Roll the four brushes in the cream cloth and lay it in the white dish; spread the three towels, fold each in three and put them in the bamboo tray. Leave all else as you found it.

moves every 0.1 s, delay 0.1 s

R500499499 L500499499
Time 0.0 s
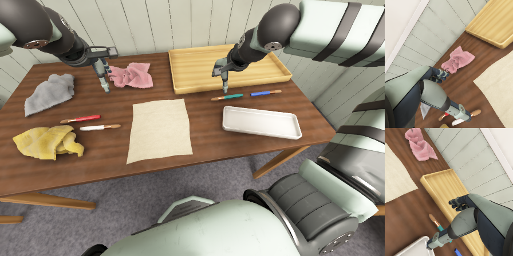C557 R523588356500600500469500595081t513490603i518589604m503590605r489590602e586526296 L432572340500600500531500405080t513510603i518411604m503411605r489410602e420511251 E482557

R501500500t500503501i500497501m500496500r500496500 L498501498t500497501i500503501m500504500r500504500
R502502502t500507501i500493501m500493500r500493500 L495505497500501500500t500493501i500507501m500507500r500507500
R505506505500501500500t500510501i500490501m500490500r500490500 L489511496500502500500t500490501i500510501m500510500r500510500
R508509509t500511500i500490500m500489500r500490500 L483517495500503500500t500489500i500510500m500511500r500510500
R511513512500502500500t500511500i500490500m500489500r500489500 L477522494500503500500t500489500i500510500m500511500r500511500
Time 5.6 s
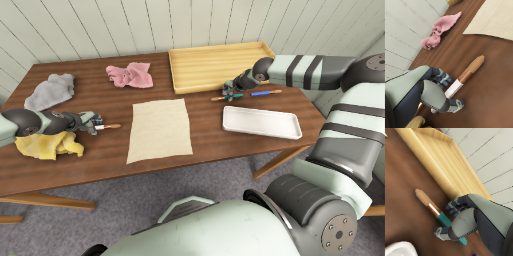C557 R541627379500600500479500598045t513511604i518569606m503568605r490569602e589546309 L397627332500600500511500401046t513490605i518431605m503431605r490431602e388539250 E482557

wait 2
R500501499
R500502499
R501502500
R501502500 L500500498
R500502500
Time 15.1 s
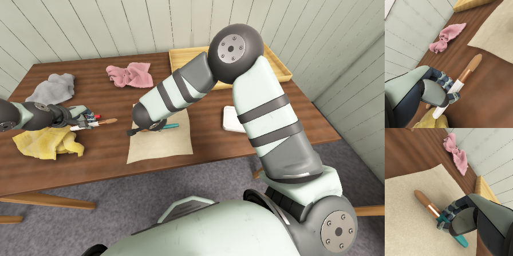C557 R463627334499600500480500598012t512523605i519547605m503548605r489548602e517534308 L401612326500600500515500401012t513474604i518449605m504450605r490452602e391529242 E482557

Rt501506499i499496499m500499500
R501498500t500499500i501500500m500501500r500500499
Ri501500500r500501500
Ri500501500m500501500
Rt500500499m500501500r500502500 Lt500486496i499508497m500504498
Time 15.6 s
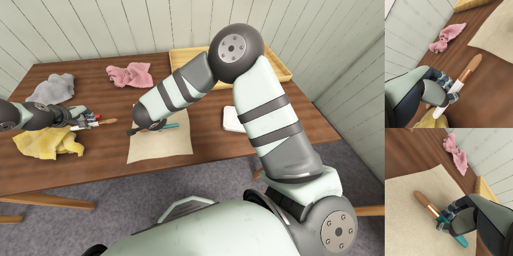C557 R463627334499600500480500598015t512521605i519548606m503549605r489549602e517534308 L401612326500600500515500401012t513474604i518449605m504450605r490452602e391529242 E482557

Rt500498500i500502500m500503500r500503500
Rt500495500i500507499m500507500r500507500
Rt500493500i500512499m500510500r500511500
Rt500492499i499513499m500512500r500512500
Ri499510500m500510500r500510500
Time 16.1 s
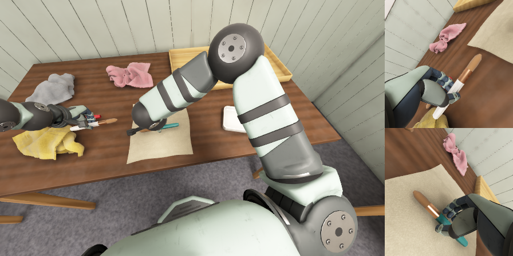C557 R463627334499600500480500598029t512516605i519557605m503558605r489558602e517534308 L401612326500600500515500401012t513474605i517449605m504450605r490452602e391529242 E482557

Rt501498500
Rt501501500
R502498499t501500500i500502500m500502500r500502500
R502493499t500499500i500503500m500502500r500502500
R502486499
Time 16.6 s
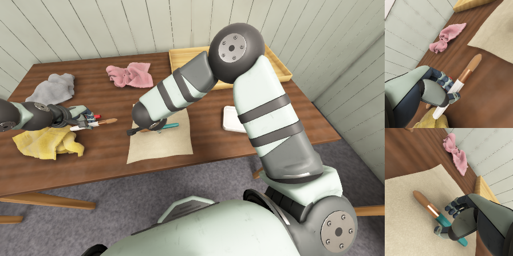C557 R463627334499600500480500598041t513513604i518566605m503566605r489566603e517534308 L401612326500600500515500401012t513474605i517449605m504450605r490452602e391529242 E482557

R503478500
R507473502
R515473505
R525477510
R535480515
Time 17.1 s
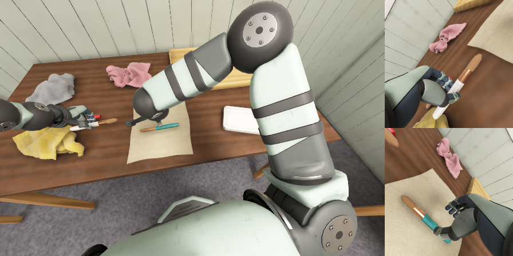C557 R467615336499600500480500598043t513512604i518567605m503567605r489567602e523527306 L401612326500600500515500401012t513474605i517449605m504450605r490452602e391529242 E482557

R543483519
R547487521
R549490521e550500505
R547494520e547504504
R545497518e543506502 L502499499
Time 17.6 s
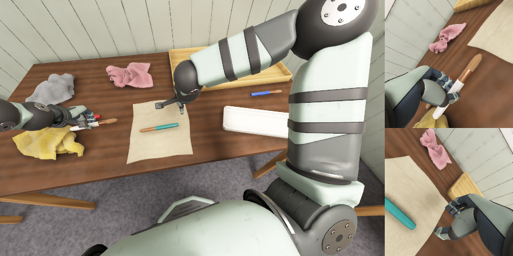C557 R492608347499600500480500598043t513512604i518567605m503567605r489567602e551523308 L401612326500600500515500401012t513474605i517449605m504450605r490452602e390529242 E482557

R543499517e540507500 L505499499
R543499517501500499500e540509498 L509499499500501500500
R543499516e539511496 L516499498
R544500516500501500500 L523499498500502500500
R544499517500501500500 L529499497500502500500
